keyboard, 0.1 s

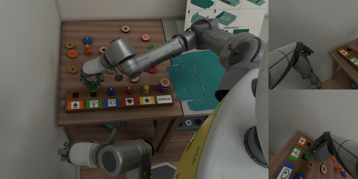R -105 843 518, 0 100 0, -100 0 0, 7, tips 17 39 133, 25 62 135, 7 63 135, -11 47 60. L -106 792 242, -3 94 35, 100 2 4, 104, tips 9 10 133, 25 -112 135, 6 -113 135, -11 -113 131. Base. Camera 1718, 6 86 51, 100 -7 0

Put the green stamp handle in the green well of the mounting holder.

R> x7 thumb -1 -2 1 index 0 1 0
